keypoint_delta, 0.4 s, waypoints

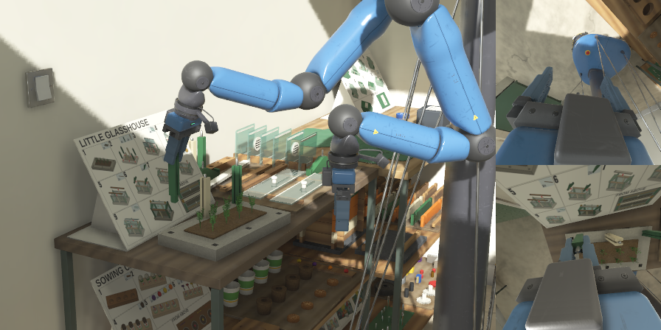R -182 519 1866, -29 94 18, 51 -1 86, 19. L 215 600 1655, 0 100 0, 8 0 100, 94. Base. Camera 734, 0 28 96, 100 -1 0

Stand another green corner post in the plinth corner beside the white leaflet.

R490550458511499522495500487 L500500500500500500500500500 B500500501
